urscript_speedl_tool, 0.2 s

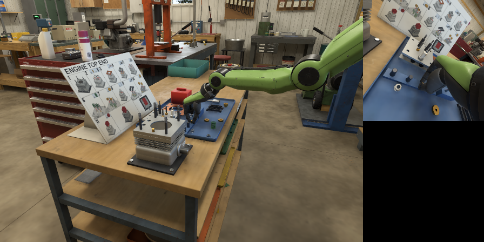R 40 393 869, -2 100 7, -83 -6 55, 0, tips 15 37 125, 16 56 126, 7 44 69, -10 40 61. Base. Camera 1240, 0 42 91, 100 1 0

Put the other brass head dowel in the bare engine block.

speedl(in_tool([0.000, 0.000, 0.000, 0.00, 0.00, 0.00]), a=5)
rq_move(255)
set_thumb([0.000, 0.000, 0.000])
set_index([0.000, 0.000, 0.000])
set_middle([0.000, 0.001, -0.012])
set_ring([0.000, 0.005, -0.012])
set_base([0.000, 0.000, 0.00])
